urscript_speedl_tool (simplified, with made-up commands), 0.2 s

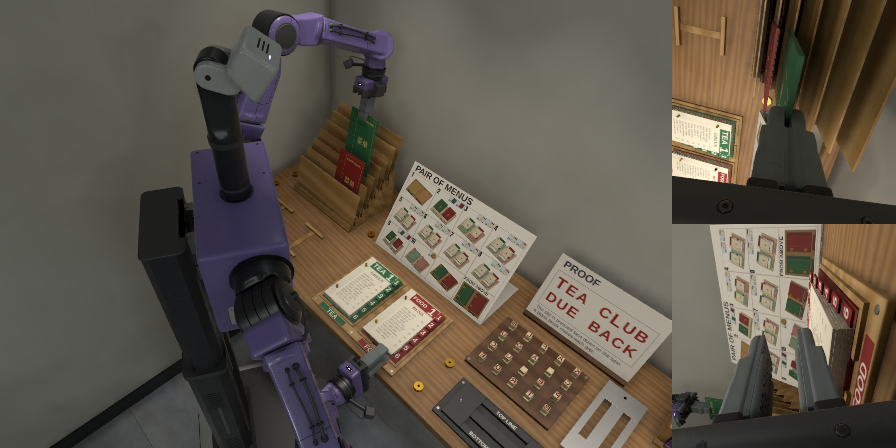R 118 1103 617, 74 -1 67, 12 98 -12, 22. L 89 815 1259, -14 98 -12, 74 18 65, 3. Base. Camera 1177, 0 72 70, 100 0 0

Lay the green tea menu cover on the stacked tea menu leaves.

right: speedl(in_tool([-0.115, -0.180, 0.105, 0.48, -0.18, -0.09]), a=5)
right: rq_move(196)
left: speedl(in_tool([0.000, 0.004, -0.225, -0.06, -0.03, 0.00]), a=5)
left: rq_move(255)
set_base([0.000, 0.000, 0.00])
